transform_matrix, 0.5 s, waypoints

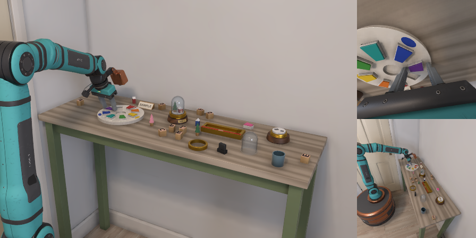R 711 63 31, 35 -6 -93, 18 98 0, 49. Camera -723 -836 662, 86 34 -38, 37 -93 1
matrix: -0.918 0.179 0.354 0.711 0.168 0.984 -0.063 0.063 -0.360 0.002 -0.933 0.031; gripper: 0.049

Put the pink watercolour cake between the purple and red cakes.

matrix: -0.921 0.179 0.347 0.712 0.169 0.984 -0.059 0.055 -0.352 0.005 -0.936 0.076
